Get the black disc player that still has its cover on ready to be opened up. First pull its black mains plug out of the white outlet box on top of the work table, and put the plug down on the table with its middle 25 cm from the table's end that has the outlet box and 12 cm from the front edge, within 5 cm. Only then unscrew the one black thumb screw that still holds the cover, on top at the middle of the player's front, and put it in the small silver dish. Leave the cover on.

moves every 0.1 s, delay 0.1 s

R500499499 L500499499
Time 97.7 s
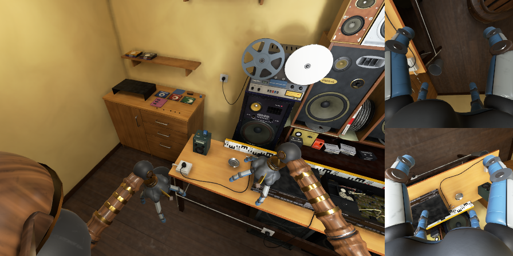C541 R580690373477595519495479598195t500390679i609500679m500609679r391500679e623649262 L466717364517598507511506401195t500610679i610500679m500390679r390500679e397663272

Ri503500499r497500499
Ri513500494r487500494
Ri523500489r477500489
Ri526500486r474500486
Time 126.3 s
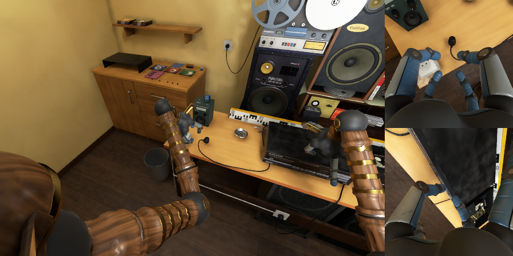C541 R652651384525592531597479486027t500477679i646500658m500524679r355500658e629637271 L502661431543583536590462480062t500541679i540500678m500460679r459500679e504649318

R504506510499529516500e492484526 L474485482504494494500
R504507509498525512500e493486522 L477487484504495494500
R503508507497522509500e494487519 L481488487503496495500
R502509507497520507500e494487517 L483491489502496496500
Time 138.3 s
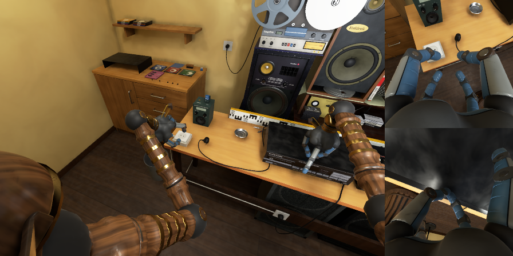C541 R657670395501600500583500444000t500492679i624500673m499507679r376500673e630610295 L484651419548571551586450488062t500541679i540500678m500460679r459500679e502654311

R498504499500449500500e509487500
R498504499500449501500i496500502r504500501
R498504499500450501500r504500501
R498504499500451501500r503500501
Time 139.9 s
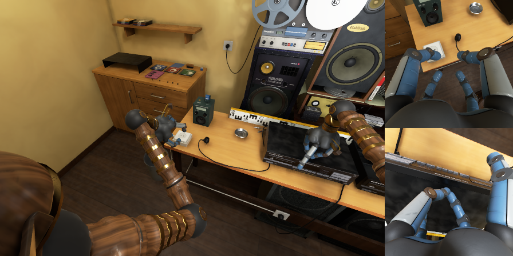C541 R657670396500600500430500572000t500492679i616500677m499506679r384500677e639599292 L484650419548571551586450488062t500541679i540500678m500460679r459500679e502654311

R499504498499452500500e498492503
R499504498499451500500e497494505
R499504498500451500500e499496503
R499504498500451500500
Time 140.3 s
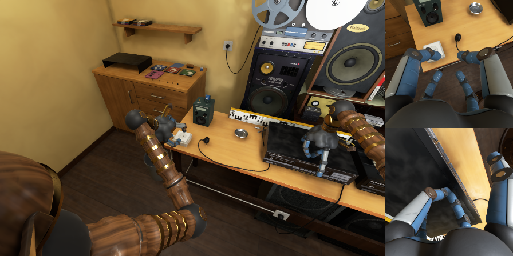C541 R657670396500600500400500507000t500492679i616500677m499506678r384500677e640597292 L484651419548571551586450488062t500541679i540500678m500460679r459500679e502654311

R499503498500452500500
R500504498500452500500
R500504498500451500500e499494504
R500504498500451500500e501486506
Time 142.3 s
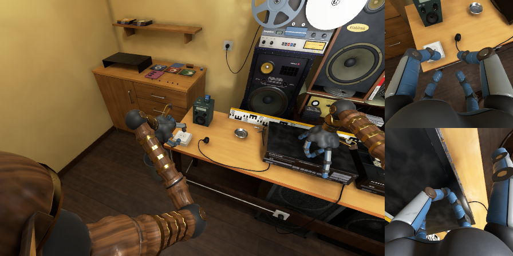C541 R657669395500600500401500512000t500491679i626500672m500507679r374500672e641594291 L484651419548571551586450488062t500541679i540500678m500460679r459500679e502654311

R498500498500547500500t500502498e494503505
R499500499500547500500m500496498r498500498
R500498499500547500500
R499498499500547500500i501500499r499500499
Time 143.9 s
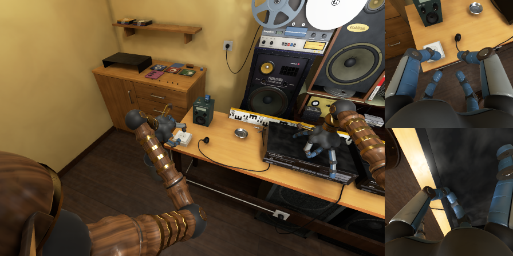C541 R657669395500600500600500502000t500491678i631500668m500507678r369500668e637603292 L484651419548571551586450488062t500541679i540500678m500460679r459500679e502654311

R499499499500547500500e494501505
R499499499500547499500t500502499
R499498499500547499500
R498499499500547500500
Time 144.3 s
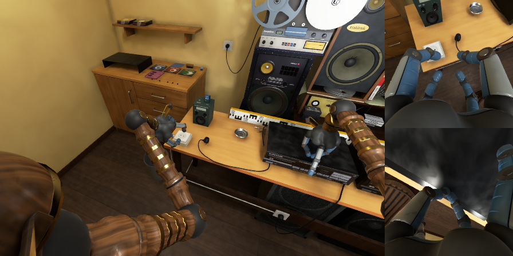C541 R657669395500600500576500435000t500491678i631500668m500507678r369500668e635605293 L484651419548571551586450488062t500541679i540500678m500460679r459500679e502654311

R498499499500547500500e486509507
R499499499500548499500
R499499499500549499500
R499501498500539499500
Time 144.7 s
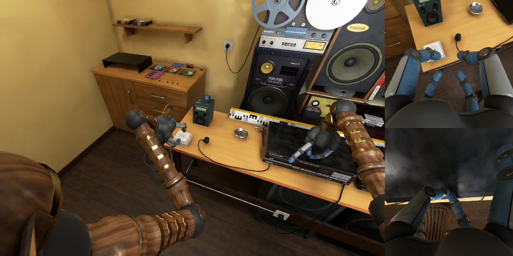C541 R657669395500600500522500402000t500491678i631500668m500507678r369500668e632609294 L484651419548571551586450488062t500541679i540500678m500460679r459500679e502654311

R499504498500520500500
R499505499500496500500
R499503500500470499500t500504498i501500500m500496497r499500500
R499503500500454499500t500507497i498500501m501491495r501500501e504491501
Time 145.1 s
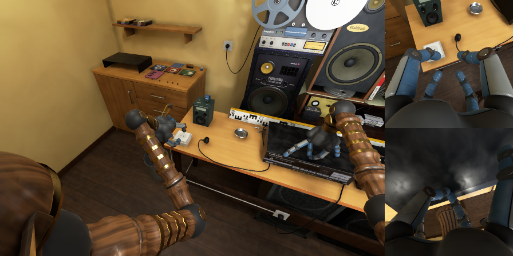C541 R657670395500600500506500400000t500491678i631500668m499507678r369500668e630610295 L484651419548571551586450488062t500541679i540500678m500460679r459500679e502654311

R499502500500450500500t500509496i493500504m501488494r506500504e508487499
R499502499500449501500i492500505r508500505
R499503499500450501500i492500504r508500505e504491501
R499503499500451501500i493500504m501487493r508500504
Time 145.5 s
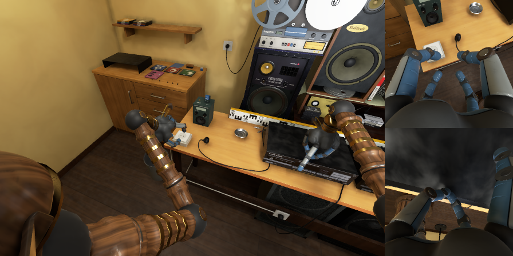C541 R657670395501600500572499430000t500492678i626500672m499507678r374500672e633607294 L484651419548571551586450488062t500541679i540500678m500460679r459500679e502654311

R498503500500451501500t500508496i492500504r507500503
R498503500500451501500i494500503
R498503499500452500500t500509496r504500502e502493501
R498503499500452500500t500509495
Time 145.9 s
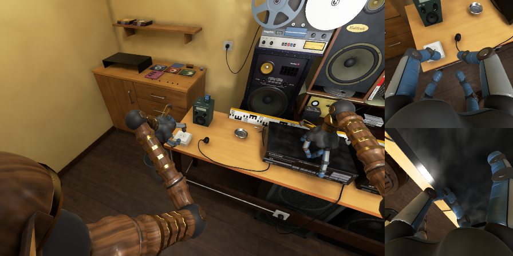C541 R657670395501600500600499505000t500493679i617500676m499507679r382500676e636604293 L484651419548571551586450488062t500541679i540500678m500460679r459500679e502654311

R498503499500451501500
R498504499500451501500i499500501m501486492
R498504499500451501500r501500500e501493503
R497503499500452501500e501492503
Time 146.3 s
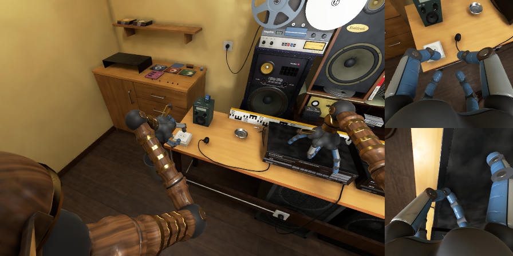C541 R657670395501600500571499570000t500493679i616500677m499507679r384500677e638601292 L484651419548571551586450488062t500541679i540500678m500460679r459500679e502654311

R497503498500452500500
R497504498500451500500
R498504498499451500500
R498503498499452500500e498493507
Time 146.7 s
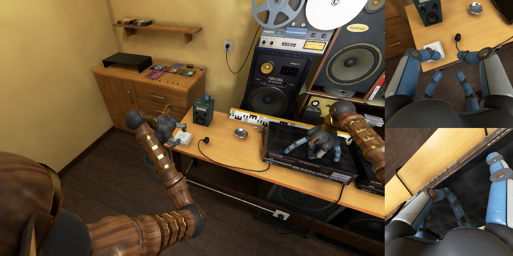C541 R657670395501600501516499599000t500493679i616500677m499507679r385500677e639600291 L484651419548571551586450488062t500541679i540500678m500460679r459500679e502654311

R498504498499452501500
R498504498499451501500
R498503498500451500500
R498503498500451500500e499495503
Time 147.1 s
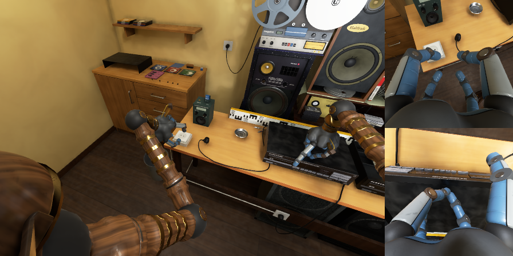C541 R657670396500600500439500579000t500492679i616500677m499507679r385500677e640597292 L484651419548571551586450488062t500541679i540500678m500460679r459500679e502654311

R498504498499452500500
R499504498499452500500
R499503498500451500500
R499503498500451500500e499495503
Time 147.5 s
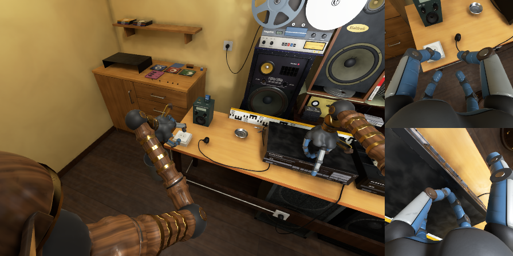C541 R657670395500600500402500518000t500492679i616500677m499507679r385500677e641595292 L484651419548571551586450488062t500541679i540500678m500460679r459500679e502654311

R499503498500452500500
R499504498500452500500
R499504498499452500500
R499503499499451500500e496494506
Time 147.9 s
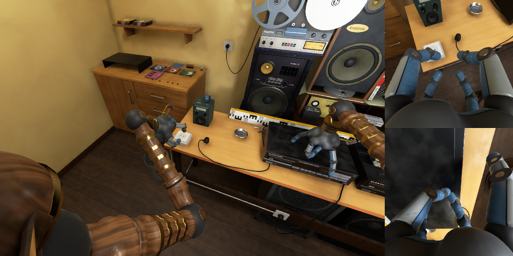C541 R657670395500600500414500449000t500492679i616500677m499507679r385500677e641594292 L484651419548571551586450488062t500541679i540500678m500460679r459500679e502655311

R499503499500451500500
R499502499500461500500e498495503
R500499498500480500500
R499497499
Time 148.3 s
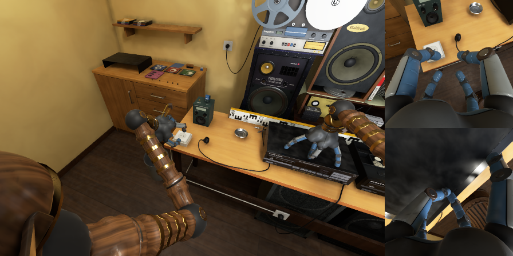C541 R657670395501600500452500413000t500492679i616500677m499507679r385500677e642591292 L484651419548571551586450488062t500541679i540500678m500460679r459500679e502654311

R499497499
hold
hold
hold
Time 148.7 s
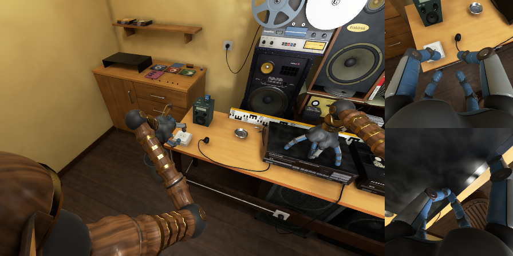C541 R656669395500600500453500412000t500492679i616500677m499507679r385500677e642590291 L484651419548571551586450488062t500541679i540500678m500460679r459500679e502654311

R499498499500520500500
R499499499500540500500
R499500498500547500500
R499499499500547500500t500508496i499500500m501487493r501500501
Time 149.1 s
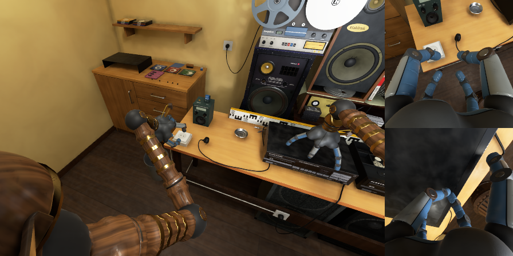C541 R657669395500600500418500443000t500492679i616500677m499507679r385500677e642592291 L484651419548571551586450488062t500541679i540500678m500460679r459500679e502654311

R499499499500547500500t500503498i500500499m501495497r499500500
R499499499500547500500t500502498i507500497r493500497e494502505
R498499499500547500500i511500495m501496497r489500495
R499498499500548500500i512500494r489500494
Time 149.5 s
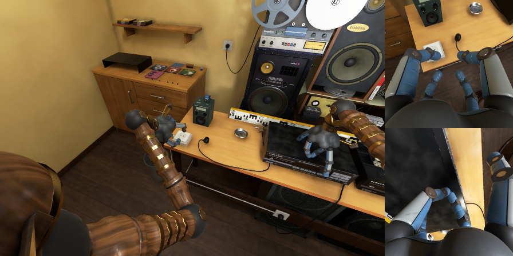C541 R657669395500600500400500503000t500491679i619500676m500507679r381500676e641594291 L484651419548571551586450488062t500541679i540500678m500460679r459500679e502654311

R499499499500548500500t500503498i508500495r491500495
R499500498500547499500i506500496e495502504
R498499498500547499500r496500498
R499498499500547500500i503500499m500496498r498500498
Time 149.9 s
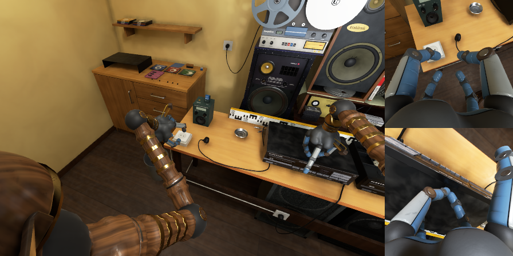C541 R657669395501600500428500569000t500491679i629500670m500507679r371500670e641596291 L484651419548571551586450488062t500541679i540500678m500460679r459500679e502654311

R499499499500547500500i502500499
R499500499500547500500r499500499e494502505
R499499499500547500500t500502498
R499498499500547500500
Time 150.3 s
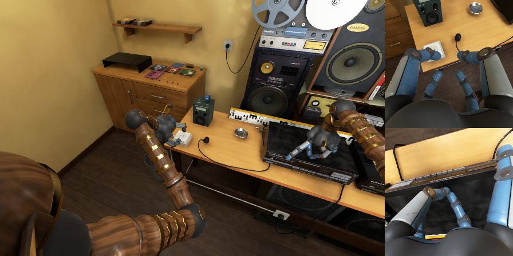C541 R657669395500600500491500600000t500491679i631500669m499507679r369500669e640597291 L484650419548571551586450488062t500541679i540500678m500460679r459500679e502654311

R498499499500547500500m501497498
R499499499500547500500e493502504
R499499499501547500500
R499499499500547499500m500497498
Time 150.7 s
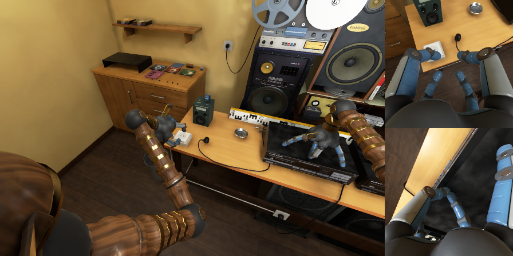C541 R657669395500600500567500574000t500491678i631500669m500507678r368500668e638600292 L484651419548571551586450488062t500541679i540500678m500460679r459500679e502654311

R498499498500547500500
R498499499500547500500e494502504
R499499499500548500500
R499498499500548500500
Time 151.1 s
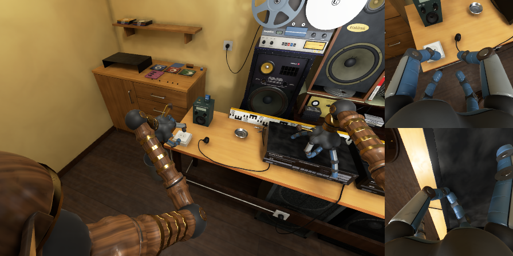C541 R657669395500600500598500520000t500491678i631500669m499507678r368500668e637602292 L484651419548571551586450488062t500541679i540500678m500460679r459500679e502654311

R499499498500547499500
R499499499500547499500e493502504
R499499499501547500500
R499499499500547500500
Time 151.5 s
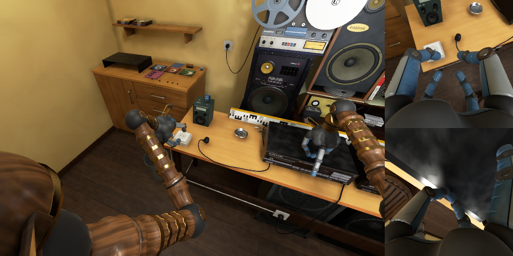C541 R657669395500600500581500442000t500491678i631500669m499507678r368500668e635605292 L484651419548571551586450488062t500541679i540500678m500460679r459500679e502654311

R498500499500548500500t500502499
R498499499500549499500
R499499499500549499500
R499499499500546500500e487506508
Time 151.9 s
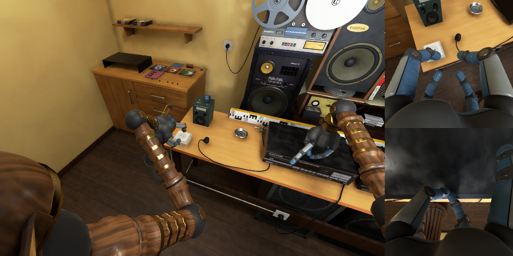C541 R657669395500600500529500404000t500490678i631500669m499507678r368500668e632608293 L484651419548571551586450488062t500541679i540500678m500460679r459500679e502654311

R499502498500529500500
R498506498500506499500
R499504499500479499500
R499503500500459500500t500506497m500493496
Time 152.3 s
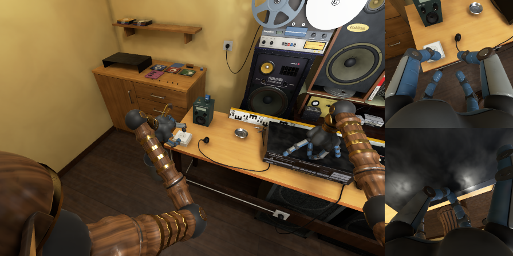C541 R657670395500600500500500400000t500490678i631500669m500506678r368500668e630611294 L484650419548571551586450488062t500541679i540500678m500460679r459500679e502654311

R499502500500451500500t500509496i495500503m501489494r505500503e507487501
R499502500500449500500i492500505r508500505
R500503499500450500500i492500505r508500505
R499503500500451500500t500508496i492500504m501488494r509500505e504491501
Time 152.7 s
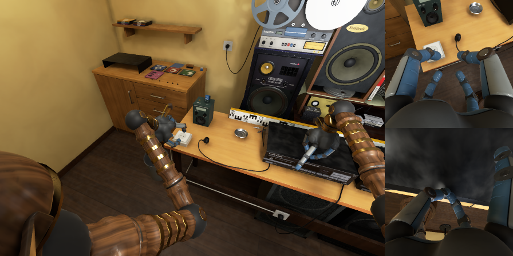C541 R657670395500600500566499425000t500492678i626500672m499507678r373500671e632608294 L484651419548571551586450488062t500541679i540500678m500460679r459500679e502655311

R499503500500451500500i494500503r508500504
R499503499500451501500t500508496i495500502m501487493
R498503499500451501500i495500502r505500502
R498503500500451501500t500509495m501487493
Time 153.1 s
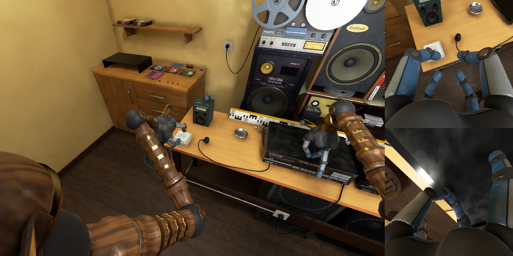C541 R657670395501600500600499498000t500492679i618500676m499507678r382500676e635605293 L484651419548571551586450488062t500541679i540500678m500460679r459500679e502654311

R498503499500451501500e501492503
R497503499500452500500
R497504499500452500500
R497504499500451501500
